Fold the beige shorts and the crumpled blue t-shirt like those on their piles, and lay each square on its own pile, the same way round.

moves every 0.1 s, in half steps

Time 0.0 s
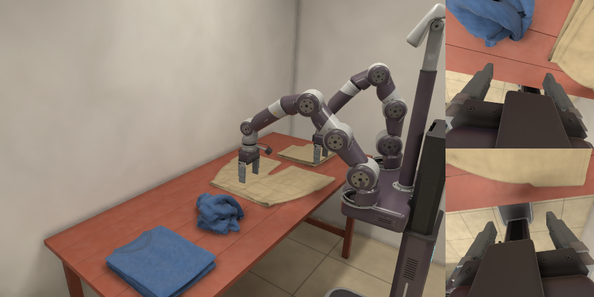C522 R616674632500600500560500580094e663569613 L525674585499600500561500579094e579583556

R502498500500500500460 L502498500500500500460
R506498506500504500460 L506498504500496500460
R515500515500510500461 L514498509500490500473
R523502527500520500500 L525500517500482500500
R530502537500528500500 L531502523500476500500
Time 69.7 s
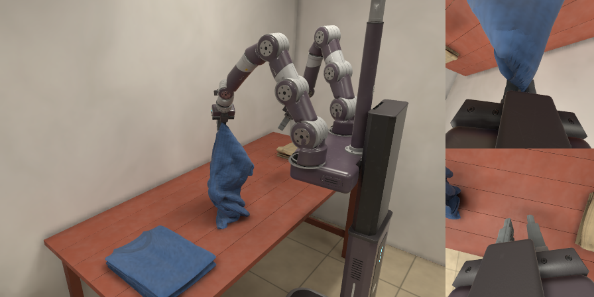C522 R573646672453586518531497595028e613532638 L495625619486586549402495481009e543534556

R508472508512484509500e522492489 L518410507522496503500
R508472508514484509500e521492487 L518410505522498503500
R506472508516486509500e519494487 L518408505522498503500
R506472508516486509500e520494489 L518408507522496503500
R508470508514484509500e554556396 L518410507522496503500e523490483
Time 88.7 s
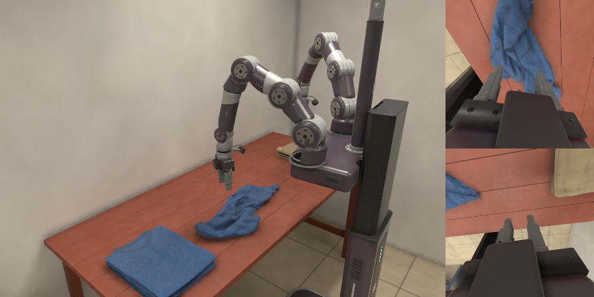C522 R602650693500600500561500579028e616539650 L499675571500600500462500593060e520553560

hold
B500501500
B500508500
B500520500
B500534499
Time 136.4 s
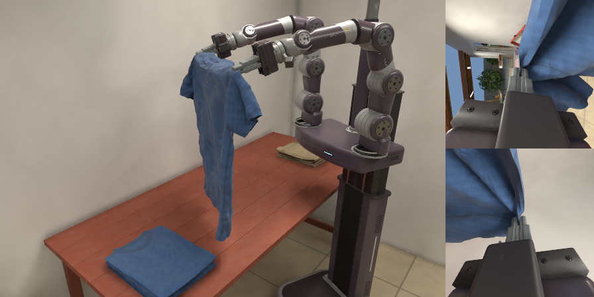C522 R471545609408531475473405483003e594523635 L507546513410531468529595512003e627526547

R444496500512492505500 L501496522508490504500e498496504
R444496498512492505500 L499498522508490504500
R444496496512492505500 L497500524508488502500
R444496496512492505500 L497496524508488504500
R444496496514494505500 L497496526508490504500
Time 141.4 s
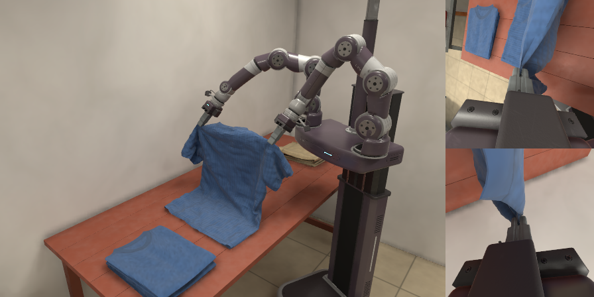C522 R469637660439580502448462424003e562555644 L548636592441579487549549572003e615537570

hold
hold
hold
hold
hold
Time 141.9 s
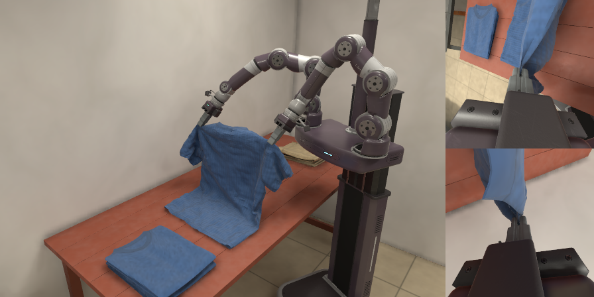C522 R469637660439580502448462424003e562555644 L548637592441580487550548572003e615537570

R502496498 L504498496
hold
R502496498
hold
hold
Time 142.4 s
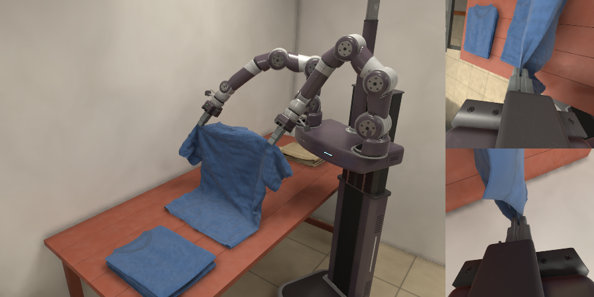C522 R469636659439580502448462424003e562555644 L548637591441580487550548572003e615537570

hold
hold
hold
R500498498 L502498498
L502498496
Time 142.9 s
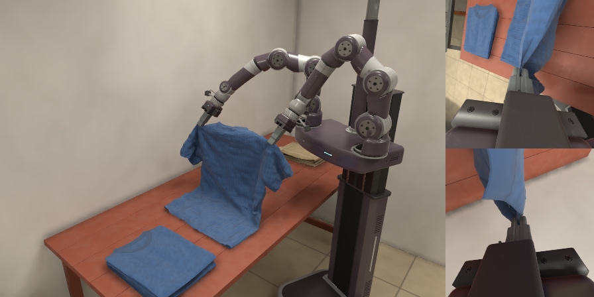C522 R468636659439580502448462424003e562555644 L548637591441580487550548572003e615537570

R500496496 L500498496 B498499500
R500496494 L500498494 B497499500
R500498494 L500498494 B497499500
R498496494500500500500 L500498492 B496498500
R496496490 L496498490 B495498500
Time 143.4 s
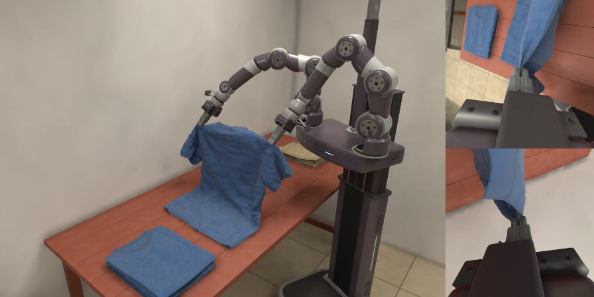C522 R469636659440580502448462424003e562555645 L548637591441580487550548572003e616537570

R494498490 L496498490 B495498500
R494498488 L496498488 B494497500
R493496486 L493498486 B493496500
R492498488 L491498486 B492496500
R491496486 L491498486 B492497500
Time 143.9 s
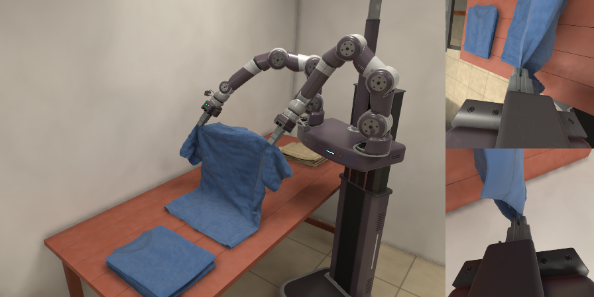C522 R468637659440580501448462424003e563555647 L548637591441580487550548572003e617537572

R491496484 L491498484 B492496501
R489496482 L491498482 B491496501
R487498483 L487498483 B489495500
R487498481 L487498481 B489495500
R487496481 L489498482 B489495500
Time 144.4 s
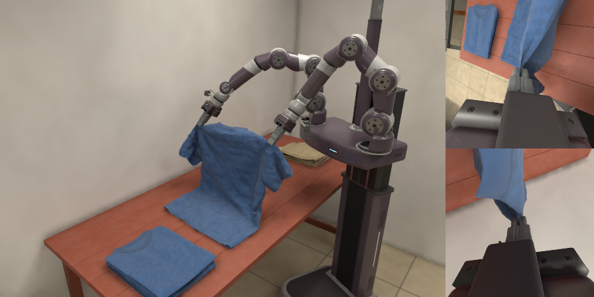C522 R468636659440580501448462424003e563556650 L548637591441580487550548572003e619537575

R487496481 L487498481 B488495500
R485496479 L485498477 B488494500
R485496477 L485496477 B488494500
R483496477 L483498479 B487494500
R483498477 L485498477 B486494500
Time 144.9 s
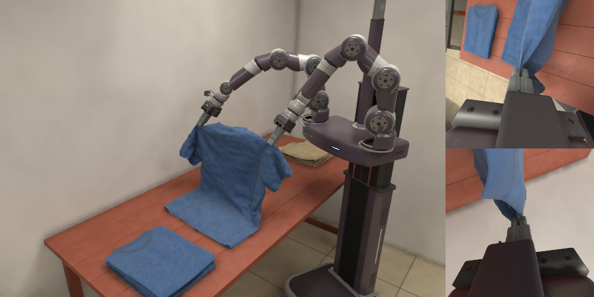C522 R468637659440580501448462424003e564557653 L547637591442580487550548572003e622538578

R483496477 L485496477 B486494501
R485496477 L483496477 B486494501
R483496475 L483498475 B485493500
R481496473 L483498473 B485493500
R481498475 L483498475 B485493500
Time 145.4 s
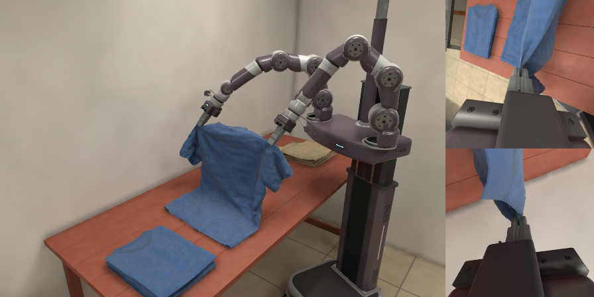C522 R468636658440580501448462423003e566559657 L548637591441580487549548572003e625538583

R481498475 L481498475 B485493500
R481496473 L481498475 B485493500
R481496475 L483498473 B485493500
R483498475 L481496473 B485493500
R481496473 L481496473 B484493501
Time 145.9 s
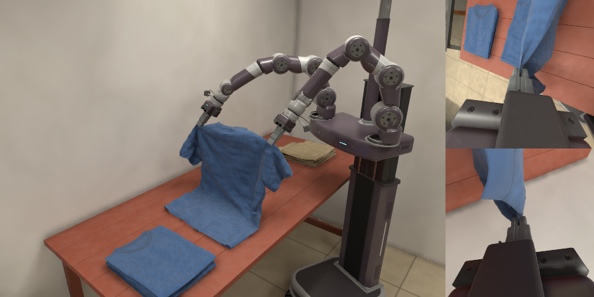C522 R468636658440580501448462423003e567563661 L547637591441580487549548572003e627539587

R481496475 L483498475 B484493501
R481496473 L483498475 B485493500
R483496473 L481498475 B485494500
R481496475 L479498473 B485494500
R481498475e481522487 L483498473 B485493500
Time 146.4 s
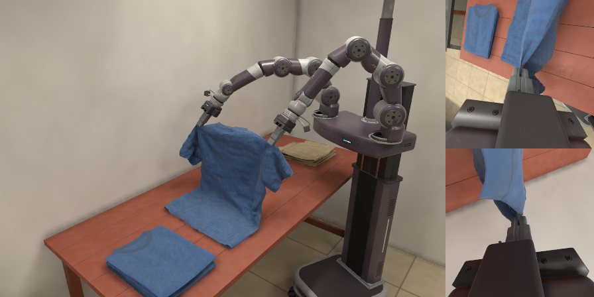C522 R468636658440580501448462423003e568567664 L548637590441580487549548572003e629540591

R481496475e483528487 L483496475 B485493500
R483496477e483526487 L483496477 B486493501
R485496477 L485498477 B486494501
R483498475 L483498475 B486494500
R485498477 L485498477 B487494500
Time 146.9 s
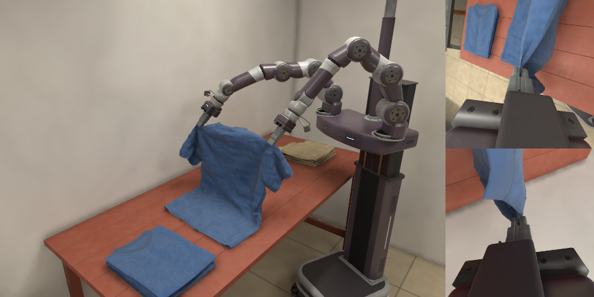C522 R468636658440580501448462423003e570573667 L548637590441580486549548572003e630541595

R483496477 L485496477 B487494500
R483498479 L485498479 B487494500
R485496481 L485498481 B488494500
R487496481 L487498481 B489495500
R487496483 L487498481 B489495500
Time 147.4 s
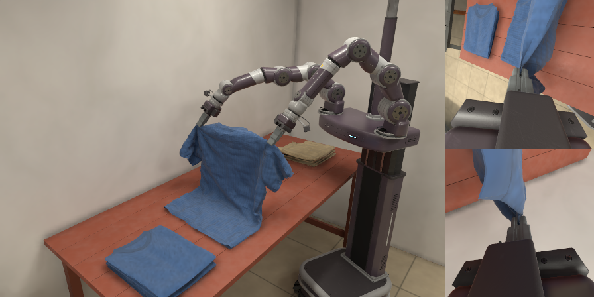C522 R468636658440580501448462423003e570579669 L548637590442580486549548572003e631542598

R489496480 L487496481 B489495500
R491496482 L489496482 B490496501
R489496484 L491498484 B491496501
R489496484 L493498484 B492496500
R491498486 L493498486 B493497500
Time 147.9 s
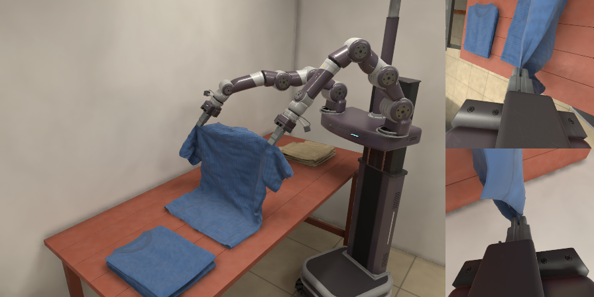C522 R468636657440580501448462423003e570585671 L548636590441580486549548572003e632542600

R494498488 L491498486 B493497500
R496498488 L493498486 B493497500
R498496490 L496496490 B494497500
R498496492 L498496492 B495498500
R498496492 L498500492 B496498500
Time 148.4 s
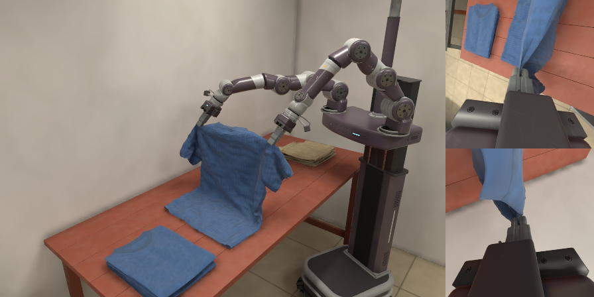C522 R468636657440580501448462423003e570590672 L548636590442580486549548572003e633543601

R500498492 L498500494 B496498500
R500498494 L500498494
B498499500
L502498498
R506498500
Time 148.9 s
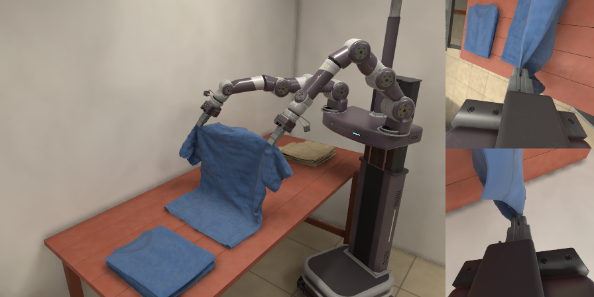C522 R468636657440580501448462423003e570593673 L548636590441580486549548573003e633543602

hold
hold
hold
hold
hold
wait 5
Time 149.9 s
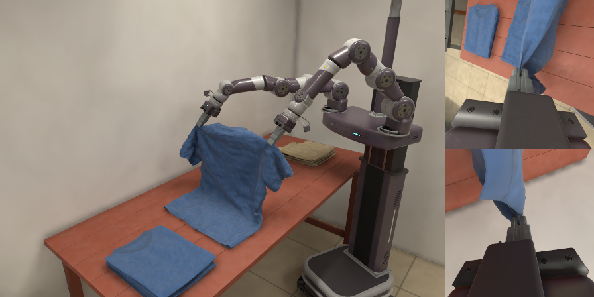C522 R467636657440580501448462423003e570593673 L548637590441580486549548573003e633543602

R512504507e506476504 L510506508
R521512517500500500500 L517514515500500498500
R529518527498500500500 L527522523500500496500
R533524533498500498500 L531528531500500494500
R535532535 L533532533500500494500
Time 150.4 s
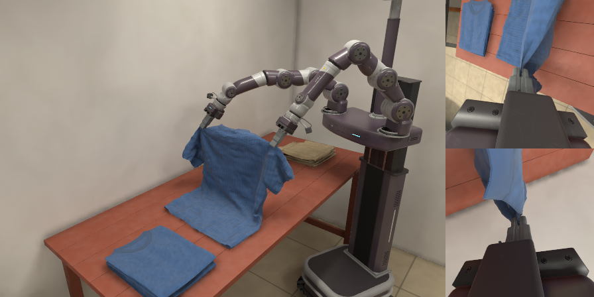C522 R472641662440580500448461424003e574582676 L552641595444582486550547572003e634545605

R533532533498500498500 L531534533500500494500
R533532533 L531534531502500494500
R531530533498500498500 L531534531502500496500
R531530533 L533534531500500496500
R533532535500500498500 L533534531500500494500
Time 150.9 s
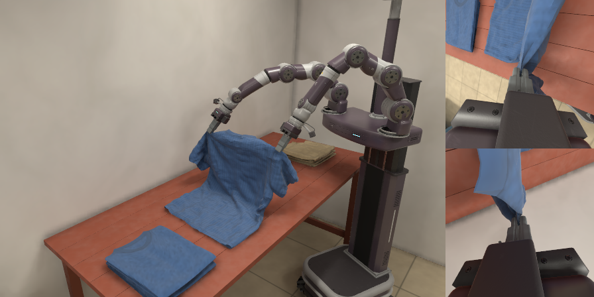C522 R480651672441581498448460424003e579577682 L559651604448584486552545573003e635549610

R531532533498500498500 L531534533500500494500
R529532531 L529534531500500494500
R531534533498500498500 L529534529502500494500
R531534531 L531534531502500494500
R529532531 L531534531500500494500
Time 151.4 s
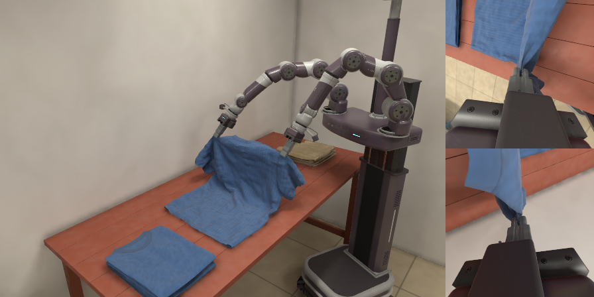C522 R488661681442581496448459425003e581576687 L567661613453587486555541573003e634554615

R529532533500500498500 L531534529500500494500
R529534533498500496500 L531536531502500494500
R529534531 L529536531502500492500
R529534531500500498500 L529536529502500492500
R529536531500500496500 L531536531502500492500
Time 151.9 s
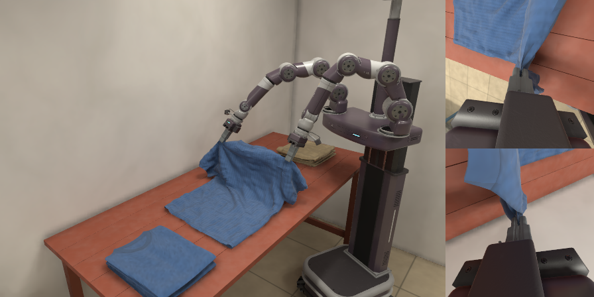C522 R496671690444583495447460425003e582579692 L575672622459590486557537573003e633560621

R529534533500500496500 L531534531502500492500
R529536533500500496500 L529536531502500492500
R529536531 L529538529502500494500
R529536531502500496500 L529538529504500492500
R527536531 L529536529504500492500
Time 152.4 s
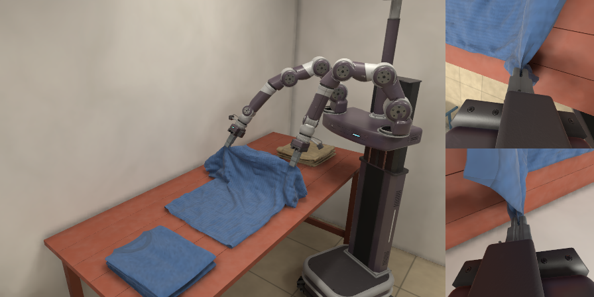C522 R503682699447585495446462425003e586586697 L582682631466593488560532574003e631566627

R529540529500500496500 L529538529502500492500
R527536529 L529538529502500492500
R527536531500500496500 L529538529502500492500e485526529
R529538531500500496500 L529538529502500492500
R529538529502500496500 L529538531504500492500
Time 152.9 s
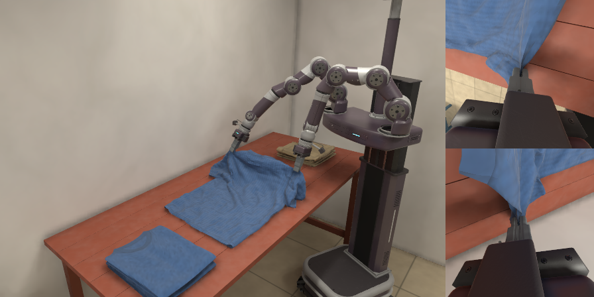C522 R510693707451587494445464425003e593599701 L589694639474596488562526574003e628574635

R527538529502500496500 L527536529504500492500
R527536531504502494500 L529538529502500492500
R525536529504502494500 L529540529502500492500
R525538527504502494500 L527540529504500490500
R525542525504502494500 L525542525504500490500
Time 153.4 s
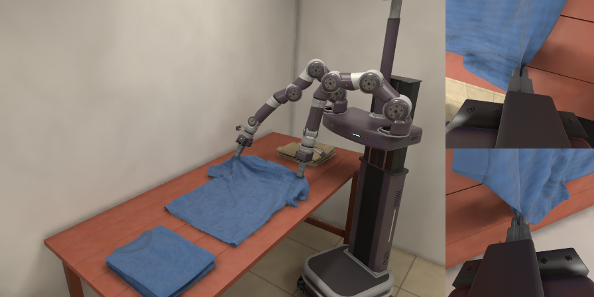C522 R517705715456590497442468425003e595608704 L596705648482598490563519575003e625582643

R521544523504502494500 L525544521504500492500
R519546519504502492500 L521546517504500492500
R517546515502500492500 L517548515502500492500
R512538509502500494500 L512540509502500494500
R508526506500500496500 L508528504
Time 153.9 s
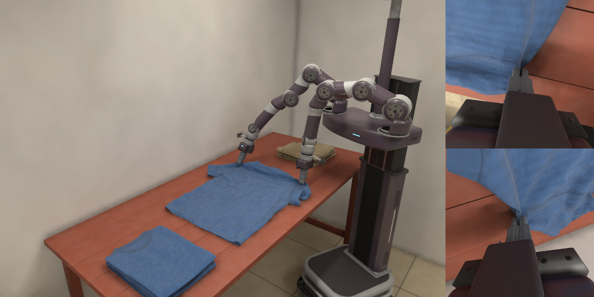C522 R521718720462593499439474425003e592616707 L601718653490599492565513575003e622594648

R506512502 L506514500
R504502500
hold
hold
hold
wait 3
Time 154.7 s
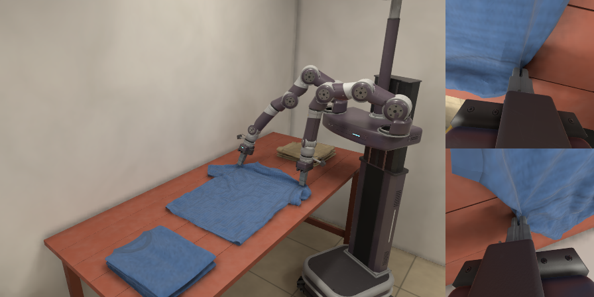C522 R522720721463593498439474425003e592618707 L601720653490599493565512575003e622596648

hold
hold
hold
R502498500500500500527 L502498498500500500527
hold
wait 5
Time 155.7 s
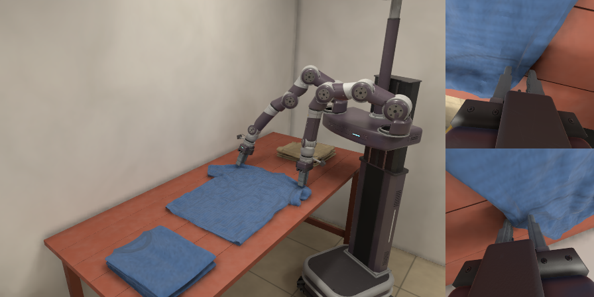C522 R522720721463593498439474425030e592618707 L601720653490599492565512575030e622595648

hold
R515490513500502498500e514504505 L513492513504500496500e500500502
R527480523500504496500e514506505 L521482525506500492500e495480516
R527454513498506492500 L515454515506504494500
R522430495498508490500 L508432498504508494500
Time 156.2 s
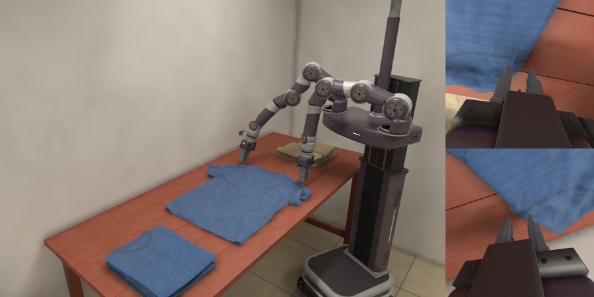C522 R526713724467594498435476427030e596615708 L603713657495600496567507574030e621590650

R519418481500508490500 L501420486504508496500
R521416473501508488500 L501418478502508496500
R525420467499508488500 L499424470500508496500
R528428463499510488500 L492430462502510496500
R532442459498510488500 L492440444502510498500
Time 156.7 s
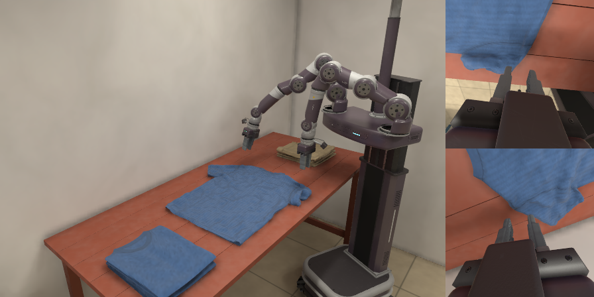C522 R532692716476597501427483434030e600596703 L602692649498600499573503568030e622570641

R534452455498510488500 L491452430500510498500
R534462455498508490500 L491464422500510498500
R532468457498508492500 L491468418500508498500
R532472457498508492500 L492472416500508498500
R534476457498506492500 L492478416500508498500
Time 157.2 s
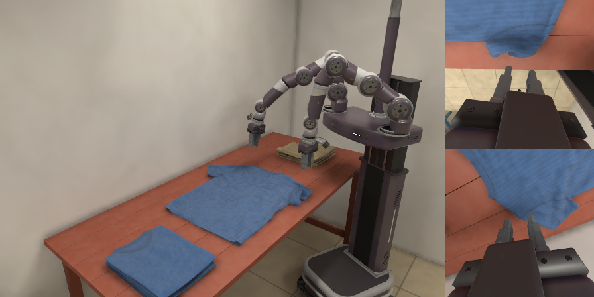C522 R540683704484599501421487440030e605585697 L599683627499600500579501562030e621560624

R534480457498506492500 L496482414500508498500
R532482455498508492500 L498484414500508500500
R534488451498508492500e471442481 L500490414500508500500e503494466
R536492448498508492500e473446479 L502494412498508500500e503500470
R536496446498508492500 L506496412500508500500
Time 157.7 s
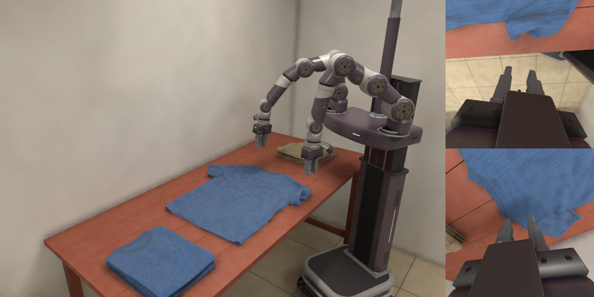C522 R549680691490600500416492446030e603573692 L598680603500600500583500556030e621557606

R536496442500508494500 L512498411500510500500
R537496438500506494500e503484470 L516500411500510500500e503504466
R536498440498506494500 L518500413498510500500e511504437
R532498441498508494500 L520498413500510500500e513502435
R531498437498508494500 L524498415500508500500e515502437
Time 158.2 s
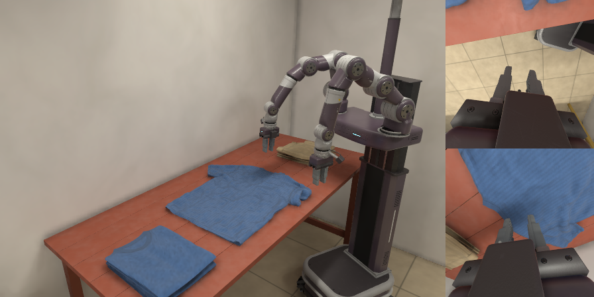C522 R558680674496600500412496453030e605570684 L602680579500600501588500548030e624557588

R533498437498506494500 L526500415498508500500e520502441
R531498439500506496500 L529500419498510500500e522504445
R526498449500506496500 L525500435498508500500e518504457
R519498465 L520500455498504500500e513504469
R509500484498502498500 L511500478e505502486
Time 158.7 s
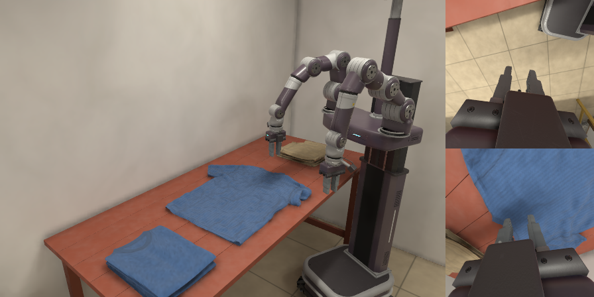C522 R564680660499600500410499457030e608570677 L608680562500600501591500542030e629558575

L504498494e500502496
Le498500500
R500498500
hold
R502498500
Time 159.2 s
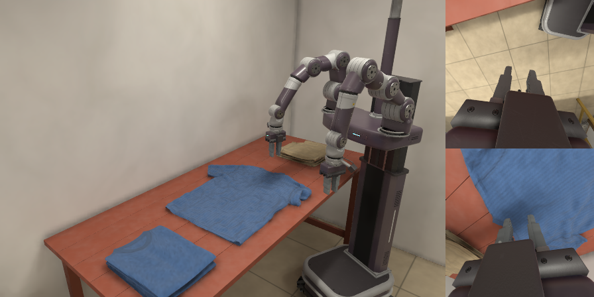C522 R564680660499600500410499457030e607570676 L608680562500600500591500542030e629558574

R502498502 L502500502
hold
L500498502
hold
hold
hold
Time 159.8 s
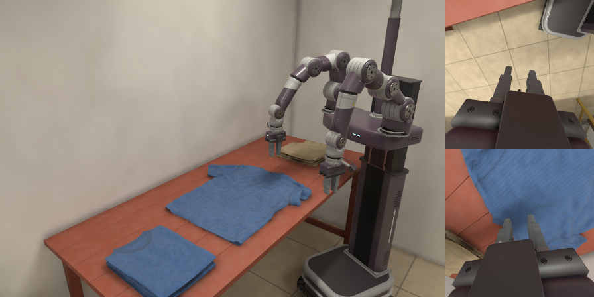C522 R564680660499600500410499457030e607570676 L608680562500600500591500542030e629558574

R502498502 B500502498
B502507492
B504514484
B506521476
B508528469
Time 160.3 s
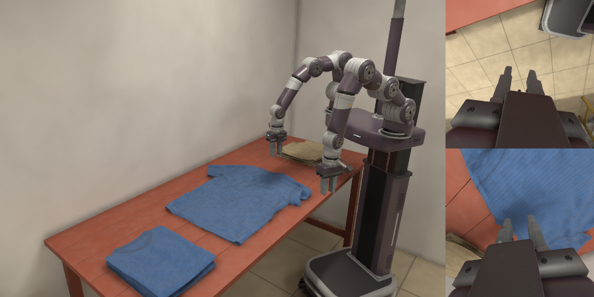C522 R566680660499600500407499463030e609570674 L604680559500600500593500537030e626558571

B511535461
B513540454
B514545447
B516551441
B518556436
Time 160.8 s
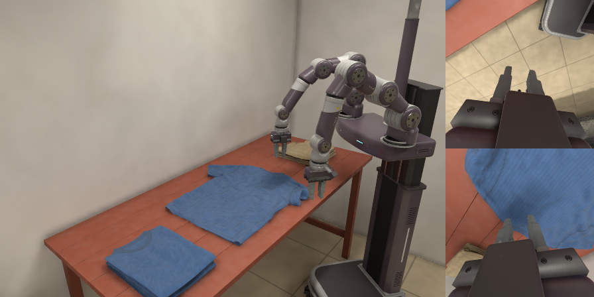C522 R571680657499600500402499482030e616570662 L588680550500600500598500518030e614558558

B520559432
B521561429
B522564427
B523566424
B523565424
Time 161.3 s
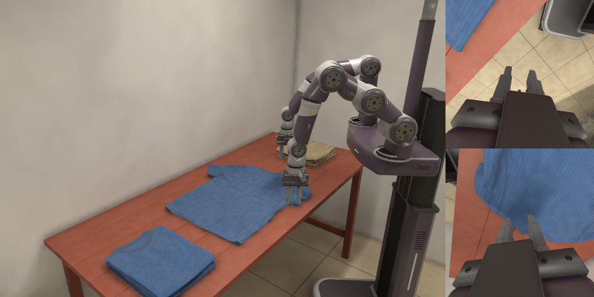C522 R577680649499600500401499510030e621570643 L563680543500600500599500489030e590558543

B523566423
B522565425
B521563428
B520561429
B519557433
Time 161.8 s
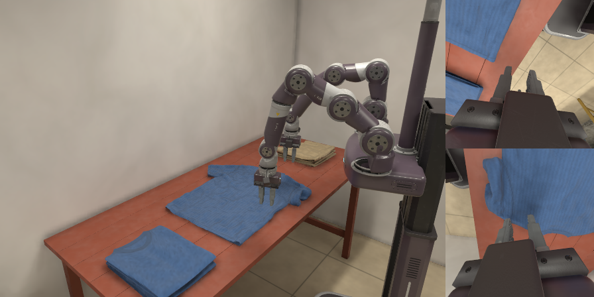C522 R580680641499600500407499538030e621570623 L537681543500600500592500462030e563558536

B518553438
B516549443
L504498502 B514545449
B512539456
B510532463
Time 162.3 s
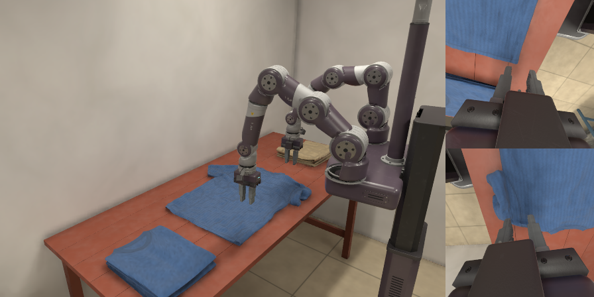C522 R581680635500600501417499556030e618570608 L519681547500600500583500444030e542558535

B508526470
B506519478
B504512486
B501505494
hold
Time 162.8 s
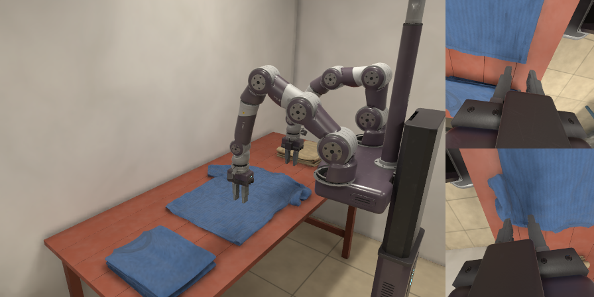C522 R581680634500600501420499561030e616570603 L514681550500600500579500439030e535558537

hold
hold
hold
hold
R510504492500506500520 L502510494500500500514
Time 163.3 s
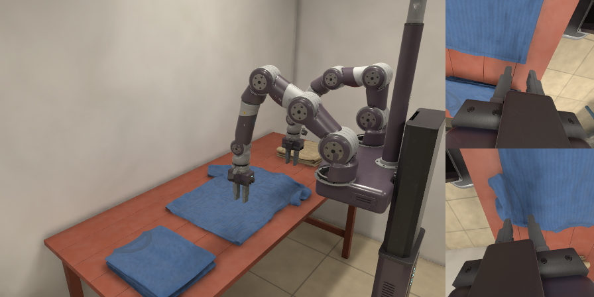C522 R582680634500600500421499561030e616570603 L514681550500600500579500439030e535558537

R521512485500512500500 L504522490
R533522477500518500500e502498500 L505536486e490514502
R539528472500522500500e500498502 L503546484e476540505
R539532472500524500500e500504502 L503552482
R537532474500524500500e498508506 L503554484
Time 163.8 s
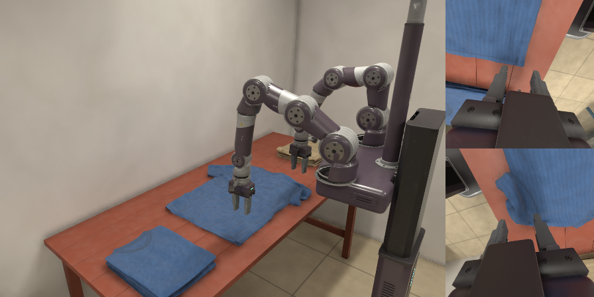C522 R591688627499600500434499575050e617570603 L515693546500600500579500439044e530567537

R535536477500526500500e494512508 L503556484
R533536479500526500500e491516512 L503554484
R531538481500524498500e487520517 L505554486
R529540483500522500500 L503554486
R525542485500522500500 L503554486
